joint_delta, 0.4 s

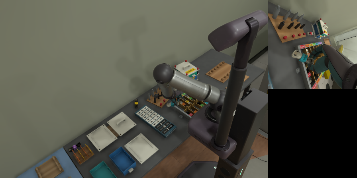R joints -43 57 -36 120 -45 17 113, 420 -59 126, -22 -19 -96, 59 -80 2, 21, tips 15 29 124, 24 66 125, 6 65 125, -10 43 56, -22 41 51. Torso joints 825. Base. Camera -333 789 1298, 62 -41 -66, -63 -77 -12

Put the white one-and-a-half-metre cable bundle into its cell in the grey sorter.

R740497550407566626387485t504528490i498485495m499486495r500500500l500500500 B500500500
